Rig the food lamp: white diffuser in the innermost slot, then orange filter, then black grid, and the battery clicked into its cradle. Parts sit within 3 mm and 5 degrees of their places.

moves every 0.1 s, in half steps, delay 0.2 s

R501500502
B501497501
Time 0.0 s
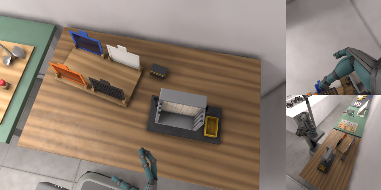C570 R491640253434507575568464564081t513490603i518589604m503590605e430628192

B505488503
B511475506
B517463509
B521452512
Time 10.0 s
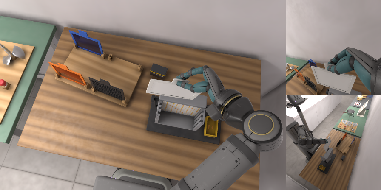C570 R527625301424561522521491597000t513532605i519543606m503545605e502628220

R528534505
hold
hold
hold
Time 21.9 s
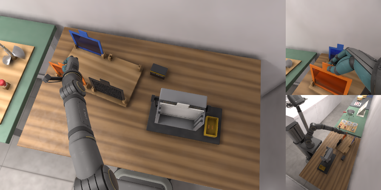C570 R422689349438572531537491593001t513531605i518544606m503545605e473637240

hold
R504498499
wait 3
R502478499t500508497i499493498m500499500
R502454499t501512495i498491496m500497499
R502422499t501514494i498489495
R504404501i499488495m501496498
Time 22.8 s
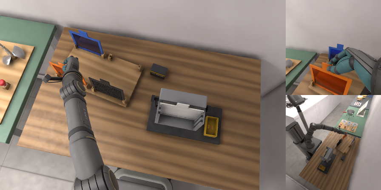C570 R422687349438572531537491593000t513532605i518545606m503545605e474637240

R504382499t501514495
R510370497i499489496
R516362492500498500500
R529364486t502515495i498492497m500495498
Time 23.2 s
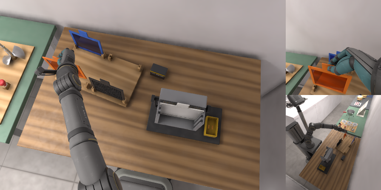C570 R422673349438572531537491593000t512532604i519543606m504545605e476635239

R543370476501496502500
R558378468
R576392460501496504500
R593408451501496504500
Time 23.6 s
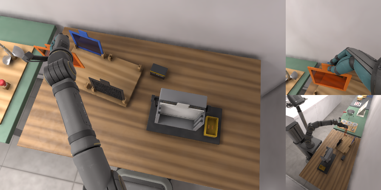C570 R426650347438572531536491593000t512532604i519543606m504545605e480634237

R605428444501494504500t503514495i498490496m500494497
R614446437501494504500
R617464434501492504500
R623478433501494504500
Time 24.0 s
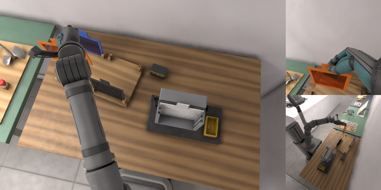C570 R443632337435570529533491594000t512532604i519543606m504545605e489629226

R623486433499492504500
R625492432499494504500
R623494433499492504500
R623496433501494504500e525502446
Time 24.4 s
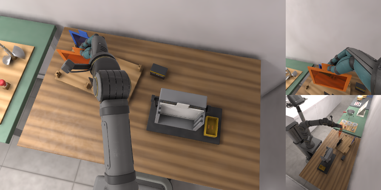C570 R464628325432568527529491595000t512532605i519543606m504545605e494627213

R623494433501492504500
R625496432501492502500
R625496432501492502500
R624496435501494502500
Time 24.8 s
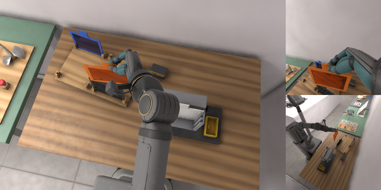C570 R485627313429566525526491596000t512532605i519543606m504545605e498628204

R621498440499494504500
R621502448499494504500
R619510459
R616516468501496502500
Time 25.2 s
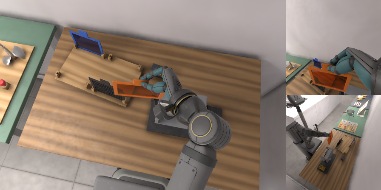C570 R503626303428565523522491597000t512532605i519543606m504545605e499628202

R610522480
R605526489t504514495m500494497
R588526498
R571524502
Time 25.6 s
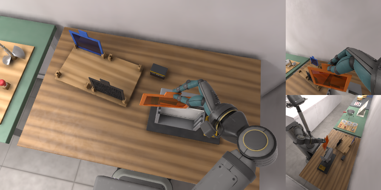C570 R526629296426564521520491598000t512532605i519543606m504545605e500628216

R542516503500498500500
hold
R505502503
hold
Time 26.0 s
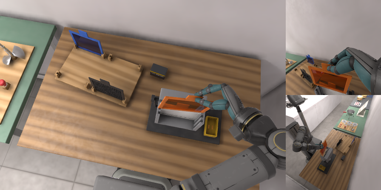C570 R537633296426564521519491598000t513532605i519543606m504545605e502630227

hold
hold
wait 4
R499508504496508501500
R498514509492516502500
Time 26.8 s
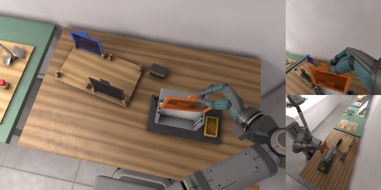C570 R537633296426564520519491598000t513532605i519543606m504545605e502630227

R496520509490520503500
R496520507492518500500
R499516504496512499500
hold
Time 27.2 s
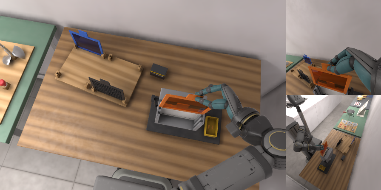C570 R537636298427564525529496596000t513532605i519543606m504545605e500628222

hold
hold
hold
R501506502
R501514502498498501500
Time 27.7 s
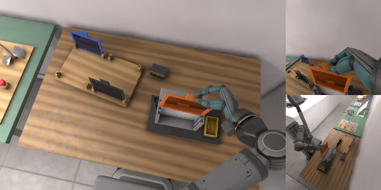C570 R537637298428565526531496595000t513532605i519543606m504545605e500628219

R504516501
R506514500
R508508500
R506506500499500498500
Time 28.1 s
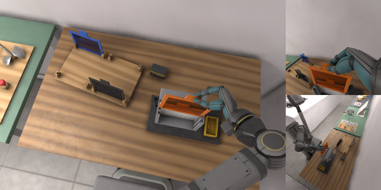C570 R537639298428565525530497595000t513532605i519543606m504545605e500628220

R500506500499500496500
R494506502498500494500
R486510504500500492500
R485512504499500490500
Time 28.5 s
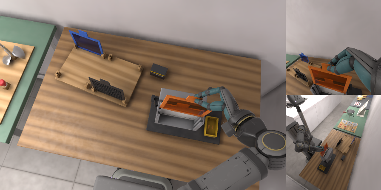C570 R538640298429566525530497595000t513532605i519543606m504545605e500628221

hold
R494504502
hold
hold
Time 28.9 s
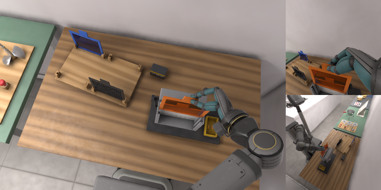C570 R536642298432569525530495595000t513532605i519543606m504545605e500628215

hold
R502516499508506498500
R499534498515514494500e513504416
R497552495523520492500e519510381
R494560491529524491500
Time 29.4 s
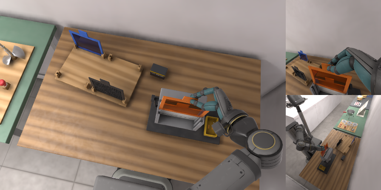C570 R535644298433569527532493595000t513532605i519543606m504545605e500627210

R494566493530524488500
R494566493530526488500
R495564495528526489500i498490496m500494496
R497560495527524491500
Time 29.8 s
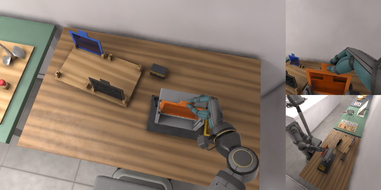C570 R535654297442566547543476587000t513532605i519544606m504545605e503631190

R497552497521518493500
R499540498511512495500e516520467
R500530500e509510485
R500522500t502509497i498490497m501494497e505504497
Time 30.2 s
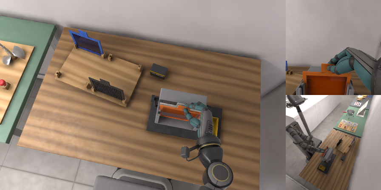C570 R534664297452561564552461576000t514533604i519546607m503546605e507637179

R500514500t501503499i499496499m500498499e506504498
Rt500499500i500500499m500501500e504502499
R502502501t500498500i500501500
Rt500498500m500501499
